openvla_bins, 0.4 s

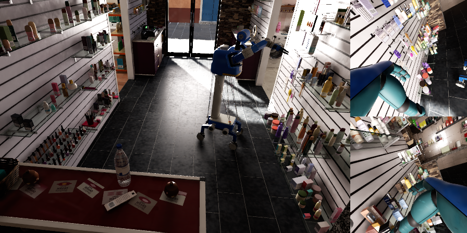R 1156 -685 2348, 92 37 12, -10 53 -84, 96, tips 15 -12 123, 21 105 124, 4 106 125. L 1149 -964 3318, -8 87 48, -63 -42 65, 78, tips 15 0 125, 21 -93 125, 4 -93 125. Base. Camera 2113, 1 -85 -53

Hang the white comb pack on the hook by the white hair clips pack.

128 128 128 128 128 128 255 128 128 128 128 128 128 128 128 128 128 128 128 128 128 128 208 128 128 128 128 128 128 128 128 128 150 36 92
